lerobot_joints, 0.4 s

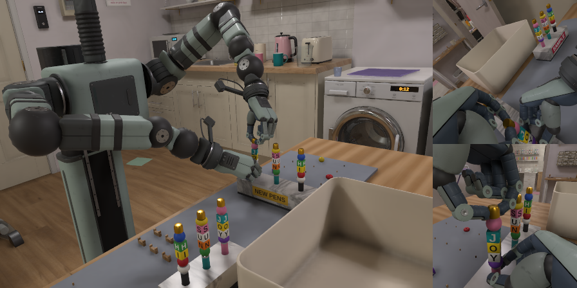R joints 88 23 79 98 22 23 -17, 541 105 67, -6 74 -67, 100 8 0, 2, tips 14 28 104, 13 48 105, 6 38 52, -8 36 47. L joints 136 32 38 105 23 -9 -28, 544 111 141, -9 -24 -97, -94 34 1, 2, tips 15 -27 90, 16 -48 92, 5 -37 57, -8 -34 51. Torso joints 643. Base. Camera 1003 -509 410, -65 69 -32, 74 67 -8
{"right_j1.pos": 88.5, "right_j2.pos": 23.0, "right_j3.pos": 79.0, "right_j4.pos": 97.5, "right_j5.pos": 22.4, "right_j6.pos": 23.0, "right_j7.pos": -17.0, "right_grip.pos": 3, "right_thumb_x.pos": 13.8, "right_thumb_y.pos": 28.5, "right_thumb_z.pos": 104.4, "right_index_x.pos": 13.4, "right_index_y.pos": 48.3, "right_index_z.pos": 105.0, "right_middle_x.pos": 5.7, "right_middle_y.pos": 38.1, "right_middle_z.pos": 52.4, "right_ring_x.pos": -8.3, "right_ring_y.pos": 36.4, "right_ring_z.pos": 47.3, "left_j1.pos": 136.4, "left_j2.pos": 31.8, "left_j3.pos": 38.1, "left_j4.pos": 105.3, "left_j5.pos": 22.5, "left_j6.pos": -9.2, "left_j7.pos": -27.6, "left_grip.pos": 3, "left_thumb_x.pos": 14.6, "left_thumb_y.pos": -27.3, "left_thumb_z.pos": 90.0, "left_index_x.pos": 16.4, "left_index_y.pos": -47.6, "left_index_z.pos": 91.6, "left_middle_x.pos": 5.3, "left_middle_y.pos": -36.8, "left_middle_z.pos": 57.5, "left_ring_x.pos": -8.3, "left_ring_y.pos": -34.1, "left_ring_z.pos": 51.3, "t1.pos": 642.9, "forward.pos": 0.0, "left.pos": 0.0, "turn_left.pos": 0.0}

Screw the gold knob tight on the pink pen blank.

{"right_j1.pos": 88.4, "right_j2.pos": 22.9, "right_j3.pos": 78.9, "right_j4.pos": 97.4, "right_j5.pos": 22.4, "right_j6.pos": 23.1, "right_j7.pos": -17.0, "right_grip.pos": 0, "right_thumb_x.pos": 15.0, "right_thumb_y.pos": 38.8, "right_thumb_z.pos": 101.5, "right_index_x.pos": 14.8, "right_index_y.pos": 39.4, "right_index_z.pos": 101.9, "right_middle_x.pos": 5.7, "right_middle_y.pos": 38.1, "right_middle_z.pos": 52.4, "right_ring_x.pos": -8.3, "right_ring_y.pos": 36.2, "right_ring_z.pos": 47.8, "left_j1.pos": 129.8, "left_j2.pos": 29.4, "left_j3.pos": 35.5, "left_j4.pos": 88.5, "left_j5.pos": 9.1, "left_j6.pos": -39.1, "left_j7.pos": -56.3, "left_grip.pos": 0, "left_thumb_x.pos": 15.0, "left_thumb_y.pos": -31.8, "left_thumb_z.pos": 88.5, "left_index_x.pos": 16.7, "left_index_y.pos": -42.3, "left_index_z.pos": 89.3, "left_middle_x.pos": 5.3, "left_middle_y.pos": -36.8, "left_middle_z.pos": 54.9, "left_ring_x.pos": -8.3, "left_ring_y.pos": -34.1, "left_ring_z.pos": 48.8, "t1.pos": 642.9, "forward.pos": 0.0, "left.pos": 0.0, "turn_left.pos": 0.0}
